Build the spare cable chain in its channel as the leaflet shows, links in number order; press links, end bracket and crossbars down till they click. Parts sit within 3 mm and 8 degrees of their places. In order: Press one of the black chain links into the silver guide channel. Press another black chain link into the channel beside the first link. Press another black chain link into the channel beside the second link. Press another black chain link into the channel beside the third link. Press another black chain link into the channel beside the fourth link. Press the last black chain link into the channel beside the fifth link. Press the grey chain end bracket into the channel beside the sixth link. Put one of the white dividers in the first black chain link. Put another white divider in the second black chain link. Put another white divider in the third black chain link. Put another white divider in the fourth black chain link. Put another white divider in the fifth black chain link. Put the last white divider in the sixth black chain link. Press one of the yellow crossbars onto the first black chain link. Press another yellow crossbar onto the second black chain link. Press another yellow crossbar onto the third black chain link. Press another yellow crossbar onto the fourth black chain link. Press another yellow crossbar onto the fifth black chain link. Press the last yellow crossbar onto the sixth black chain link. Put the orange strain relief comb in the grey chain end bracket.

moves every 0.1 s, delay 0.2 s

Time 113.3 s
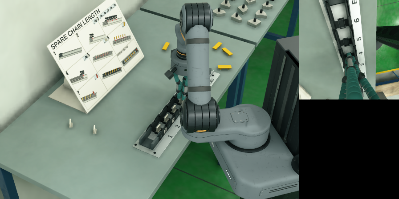C542 R534805602499600500600501502005e538690560

hold
R500494500
R500484500
R500478500
R500479500
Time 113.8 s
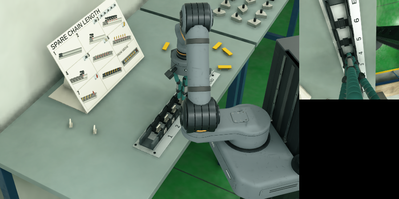C542 R534804602499600500600501502005e538690559

R500487500
hold
hold
hold
